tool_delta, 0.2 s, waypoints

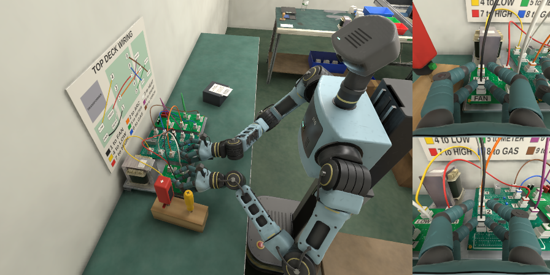R -101 734 610, -95 25 17, 17 0 99, 19, tips 19 -19 131, 19 16 131, -19 12 131, -19 -12 131. L -110 732 469, -95 25 18, 19 0 98, 17, tips 19 17 131, 19 -17 131, -19 -12 131, -19 12 131. Base. Camera 822, 0 73 68, 100 0 0

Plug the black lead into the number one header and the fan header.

R490500502500499500501i500500500m500459468r500541468 L490500503500499500501m500544465r500456465 B500500500
